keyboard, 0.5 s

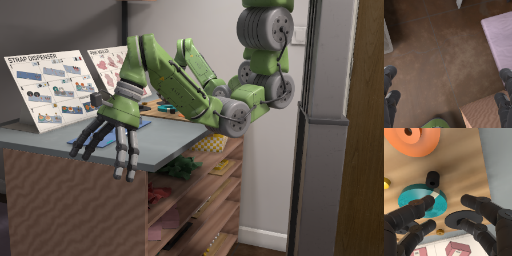R -99 367 2014, -31 89 34, -75 -1 -66, 32, tips 19 -24 147, 18 24 147, -18 24 147, -18 -25 147. L -184 316 931, -33 91 -26, -75 -8 65, 126, tips 18 74 147, 18 -74 147, -18 -74 147, -18 74 147. Base. Camera 449, 1 24 97, 100 -3 0

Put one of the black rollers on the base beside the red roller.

R> d14 f18 w17 e2 x1
